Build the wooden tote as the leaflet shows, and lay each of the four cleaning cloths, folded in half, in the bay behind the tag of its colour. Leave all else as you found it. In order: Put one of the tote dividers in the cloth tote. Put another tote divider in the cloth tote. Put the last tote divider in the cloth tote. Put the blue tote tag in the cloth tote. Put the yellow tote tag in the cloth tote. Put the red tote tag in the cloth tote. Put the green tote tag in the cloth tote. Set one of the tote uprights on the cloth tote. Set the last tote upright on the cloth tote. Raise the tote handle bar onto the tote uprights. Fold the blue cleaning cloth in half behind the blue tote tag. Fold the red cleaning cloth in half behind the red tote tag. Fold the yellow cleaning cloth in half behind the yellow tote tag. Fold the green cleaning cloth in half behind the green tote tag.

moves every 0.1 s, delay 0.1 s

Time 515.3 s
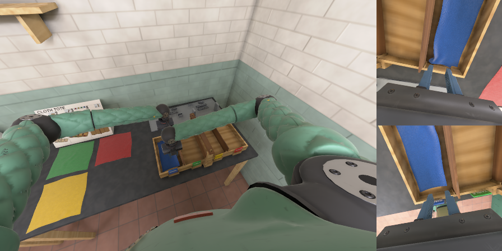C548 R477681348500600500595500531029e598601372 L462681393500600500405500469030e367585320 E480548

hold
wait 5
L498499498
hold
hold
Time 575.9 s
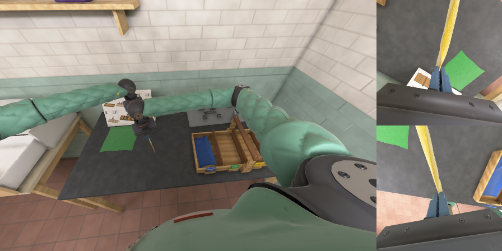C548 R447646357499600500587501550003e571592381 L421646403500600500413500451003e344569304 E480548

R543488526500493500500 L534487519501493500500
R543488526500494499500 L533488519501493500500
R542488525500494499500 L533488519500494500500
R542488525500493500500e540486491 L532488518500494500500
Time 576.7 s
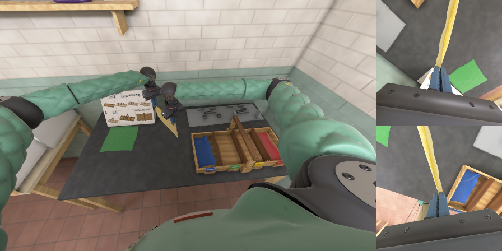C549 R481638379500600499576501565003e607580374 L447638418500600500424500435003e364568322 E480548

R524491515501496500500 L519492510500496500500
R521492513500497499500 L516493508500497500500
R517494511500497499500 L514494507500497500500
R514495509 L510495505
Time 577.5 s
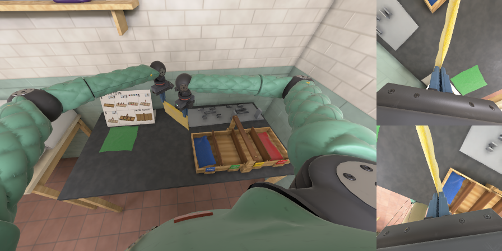C549 R497634389500600500570500571003e621575368 L459634425500600500430500429003e375566329 E480548

R499498498
hold
hold
hold
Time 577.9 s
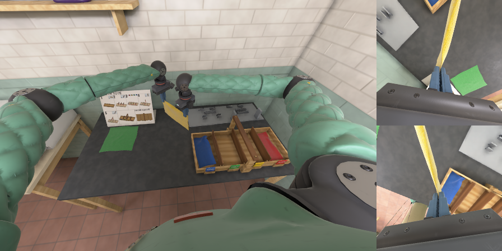C549 R497634389500600500570500571003e621575368 L459634426500600500430500429003e376566329 E480548

R499498498 L499498498
R497498497 L497498497
hold
R498499498
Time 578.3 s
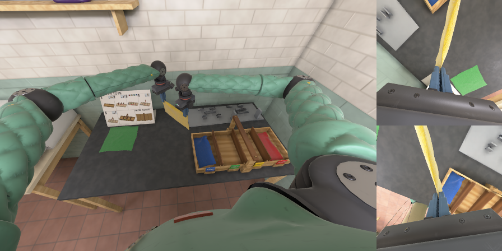C549 R497634389500600500570500571003e621575368 L459634425499600500430500429003e376566329 E480548

hold
hold
hold
hold
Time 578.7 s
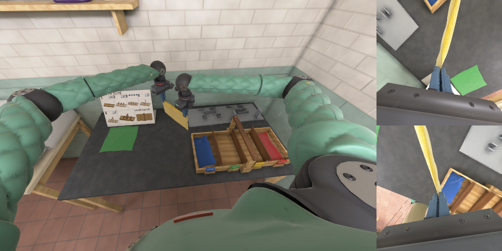C549 R496634389500600500570500571003e621575369 L459634425500600500430500429003e376566329 E480548

hold
hold
hold
hold
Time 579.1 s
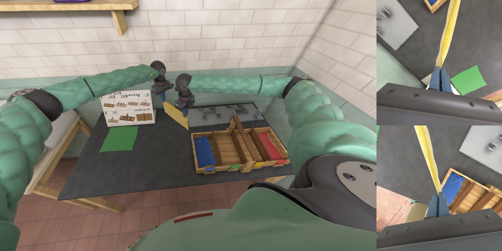C549 R496634389500600500570500571003e621575369 L459634425500600500430500429003e375566329 E480548

hold
B500499498
B500497491
B501493479
B501488467
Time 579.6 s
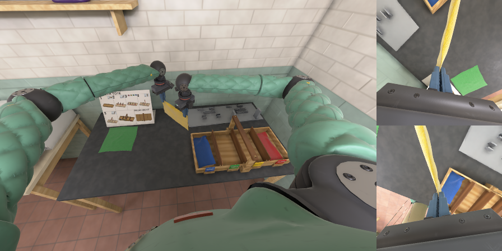C549 R497634389500600500570500571003e622575369 L459634425500600500430500429003e376566329 E480548

B501483455
L504499500 B501479443
B501476435
B501473428
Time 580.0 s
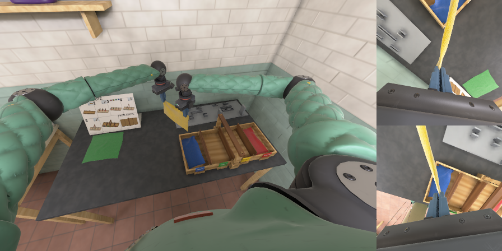C549 R498634389500600500570500571003e623575368 L460634425500600500430500429003e378566330 E480548

B501472423
B501471420
B501470417
B501471420
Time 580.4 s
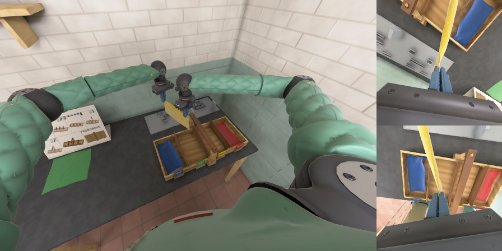C549 R497634389500600500570500571003e622575368 L460634425500600500430500429003e376566329 E480548

B501471422
B501474429
B501477437
B501480446
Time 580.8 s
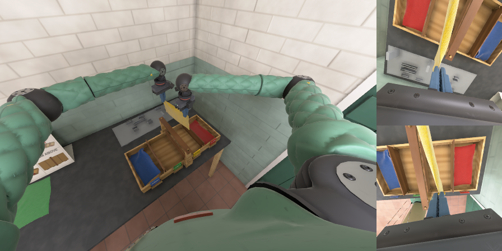C549 R496634389500600499570501571003e620575368 L459634425499600500430499429003e375566328 E480548

B501484457
B501489470
B500494483
hold
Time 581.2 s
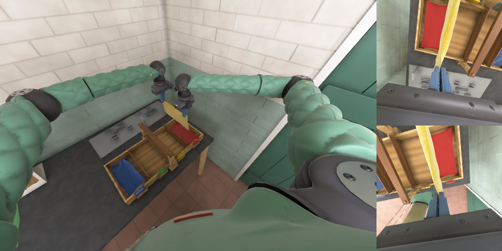C549 R495634389500600500570500571003e618575368 L458634425499600500430499429003e373566328 E480548

hold
hold
hold
hold
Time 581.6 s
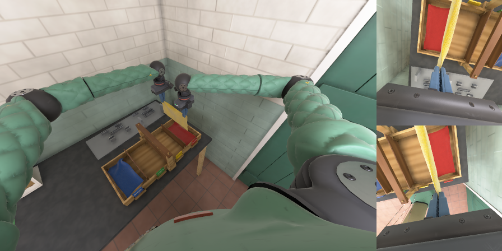C549 R496634389500600500570500571003e620576369 L458634425500600500430500429003e375566329 E480548

L502498499 B500500500
L500498498
hold
hold
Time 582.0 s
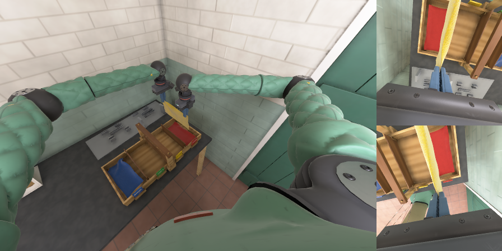C549 R497634389500600500570500571003e621575368 L459634425499600500430499429003e376566329 E480548

hold
hold
hold
hold
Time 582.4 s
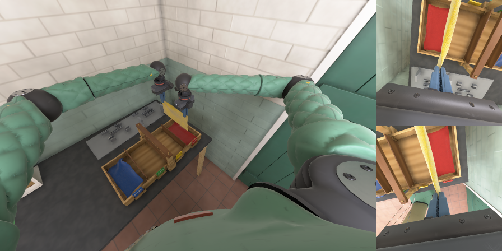C549 R496634389500600500570500571003e621575369 L459634425500600500430500429003e376566329 E480548

hold
hold
hold
hold
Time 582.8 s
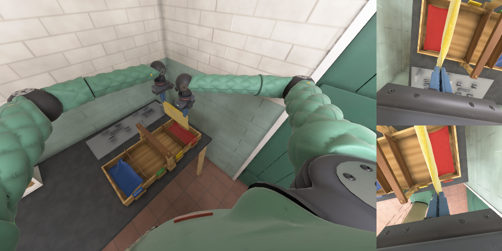C549 R496634389500600500570500571003e621575368 L459634425499600500430500429003e375566329 E480548

hold
hold
hold
hold
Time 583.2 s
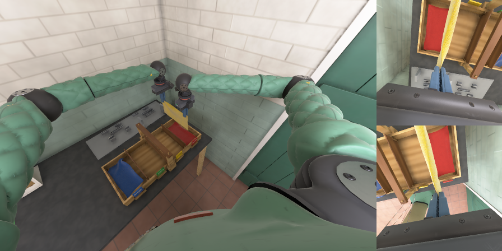C549 R496634389500600500570500571003e621575369 L459634425500600500430500429003e376566329 E480548

R499503498 L499503499
R499508499 L499508499
R499515499499500501500 L499515499499500501500
R499519500 L499519500
R500525500498500502500 L500525501498500502500
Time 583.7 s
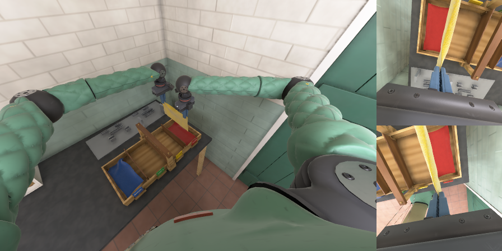C549 R496637389500600499570501571003e621577368 L459637426499600499430499429003e376568330 E480548

R499529500498500502500 L500530501498500502500
R500532500498500502500 L500532501498500502500
R499534500499500502500e496515498 L499534500498500502500
R499535500498500502500 L499535500498500502500
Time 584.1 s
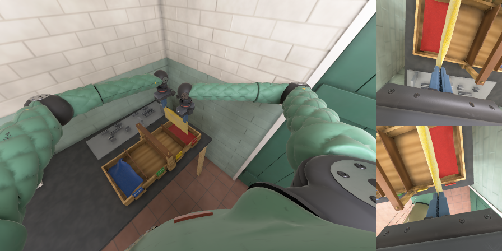C549 R496649390497600496570505571003e621583367 L459649427497600496430495429003e380574331 E480548

R499534500498499502500 L499534500499500502500
R498532499498500502500 L497532499499499502500
R496530496499500503500 L496529497498499502500
R494525493498500503500 L494525493498500502500
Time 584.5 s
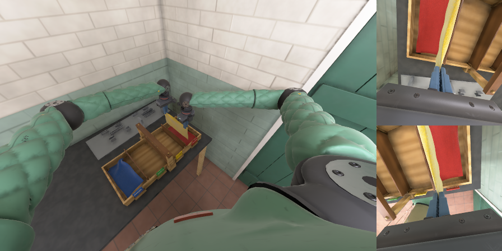C549 R496664390494600493569509571003e620589365 L458664427494600494431491429003e385581332 E480548

R492522490497500503500 L491522490497500503500
R489517489497500503500 L489517489497500504500
R489515488497500503500e490511502 L489515488497500503500
R490513489498500503500 L489513488498500503500
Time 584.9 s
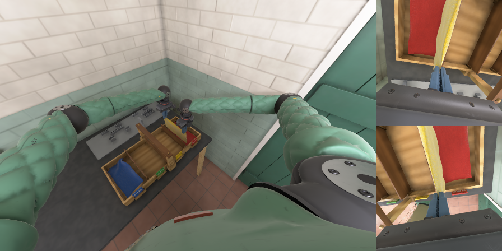C549 R493674387490599489569515571003e619595364 L455674424490599489431485429003e387585331 E480548

R491510490498500503500 L490510489498500502500
R491509490498500502500 L492509490498500502500
R492509490498500502500 L492509491498500502500
R492509491498500502500 L493509491498500502500
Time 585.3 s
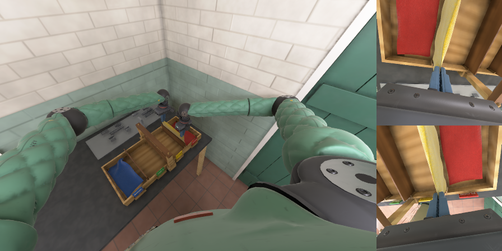C549 R489679384486598486568520570003e617597364 L452679420487598486432481429003e386587330 E480548

R492509491 L492508491498500502500
R492509491499500501500 L492509491
R492510490498500502500 L492509491499500501500
R492509491 L492509490498500501500
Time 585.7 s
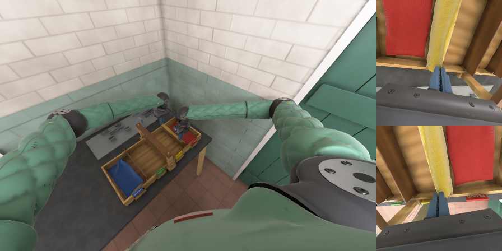C549 R486683381484597484568522570003e615601363 L448683417484597484432477430003e385589329 E480548

R492509491499500502500 L492509490498500502500
R492509491499500501500 L492510491498500502500
R492510490498500501500 L492510491
R492509491498500502500 L492509491499500501500
